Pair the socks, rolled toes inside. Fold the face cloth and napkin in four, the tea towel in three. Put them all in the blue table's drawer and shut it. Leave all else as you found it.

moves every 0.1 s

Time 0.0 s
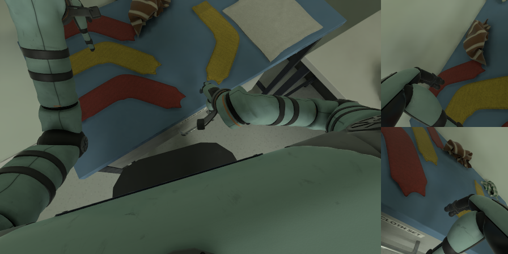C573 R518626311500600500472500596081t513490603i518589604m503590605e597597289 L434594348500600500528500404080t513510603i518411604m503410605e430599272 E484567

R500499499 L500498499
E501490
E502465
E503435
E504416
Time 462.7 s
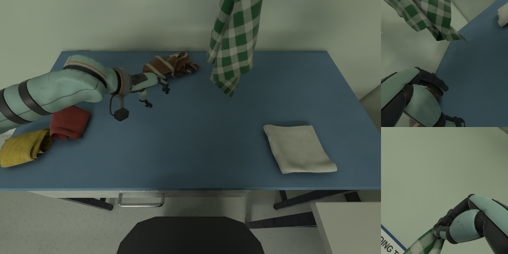C559 R524481346477542587490409541000t514536604i518542605m504532602e597527295 L477594335518597517429524434050t513492604i518429605m503429605e387565279 E500548

L505485509505508494500
L506483510505509494500
L506483510506509493500
L507482510506509492500
L507482510505509492500
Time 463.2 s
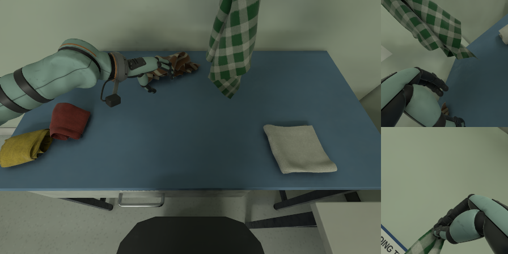C559 R524481346477542587490409541000t514536604i518542605m504532602e597527295 L480586341532592521423538448050t513492604i518429605m503429605e387563280 E500548

L506482511505509492500
L506482511505509492500
L506483510505508492500
L505484509504508492500
L504488507503506494500
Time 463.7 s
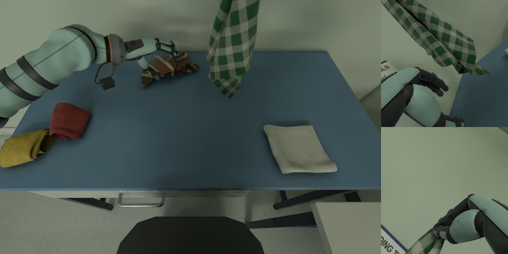C559 R524481346477542587490409541000t514536604i518542605m504532602e597527295 L484576348550584522423555466050t513492604i518429605m503429605e391566283 E500548

L503492504502504496500
L502495501
hold
hold
hold
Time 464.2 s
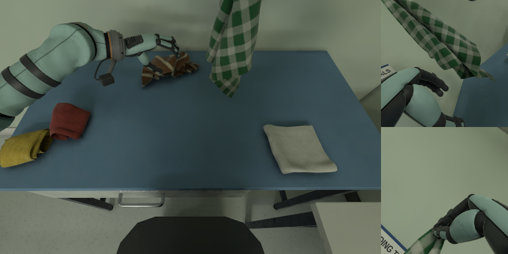C559 R524481346477542587490409541000t514536604i518542605m504532602e597527295 L485575349553582521424557469050t513492604i518429605m503429605e393567284 E500548

hold
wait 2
R500499498500498500500 L500498499
R500499497500495500500
R502499497501492500500
R503499497501490500500
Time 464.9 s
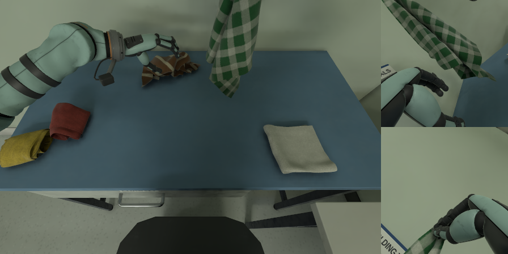C559 R524481345472542586487409541000t514536604i518542605m504532602e600528294 L485575349553582521424557469050t513492604i518429605m503429605e393567284 E500548

R502499497500489500500
R502500497500488500500
R502499497500487500500
R501499497500487500500
R501499497500487500500
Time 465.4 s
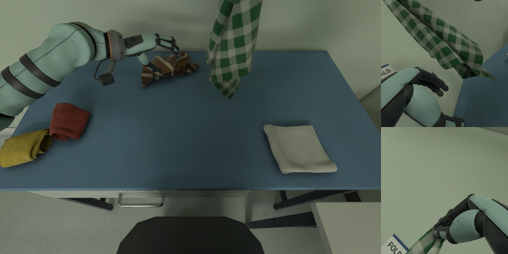C559 R524482344452542577478409536000t514536604i518542605m504532602e606532290 L485575349553582522424557469050t513492604i518429605m503429605e392567284 E500548

R502499497500488500500
R502500497500488500500
R501500497500487500500
R501499498500487500500
R501499498500487500500
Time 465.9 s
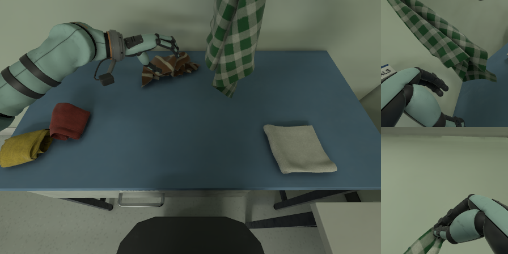C559 R524482343437543564470410531000t514536604i518542605m504532602e610533287 L485575349553582522424557469050t513492604i518429605m503429605e392567284 E500548

R500499497500487500500
R500499497500488500500
R501500497500488500500
R501500498500487500500
R500499498500487501500
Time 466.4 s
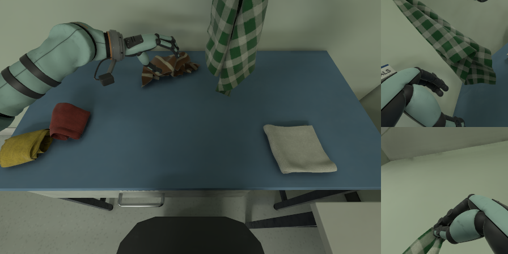C559 R525482342423543548464410523000t514536604i518542605m504532602e609537288 L485575349553582522424557469050t513492604i518429605m503429605e392567284 E500548

R500499497500488500500
R500500497501488500500
R500499497501487500500
R500499497500487500500
R499499497500487500500
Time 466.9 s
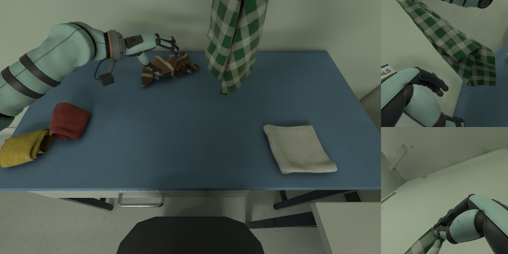C559 R525483340413542526460409512000t514536604i518542605m504532602e601543294 L485575349553582522424557469050t513492604i518429605m503429605e392567284 E500548

R500500497500488500500
R500500498500488500500
R500499498500488500500
R500499497500489500500
R500499497500492500500e486500507
